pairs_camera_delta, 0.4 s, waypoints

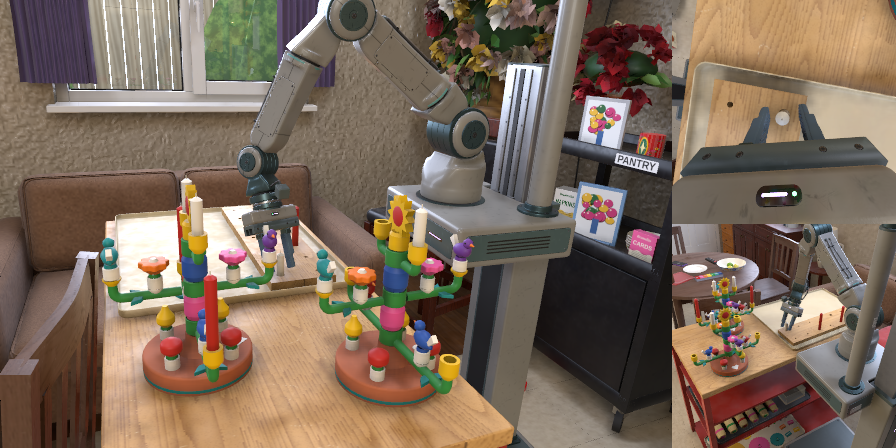R -119 86 1116, 22 98 -2, -79 16 -59, 40. Base. Camera 493, 4 -95 -32

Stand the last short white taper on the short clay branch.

position x=+0 y=-1 z=+0 grip=-40 | base forward=+0 left=+0 turn_left=+0.0
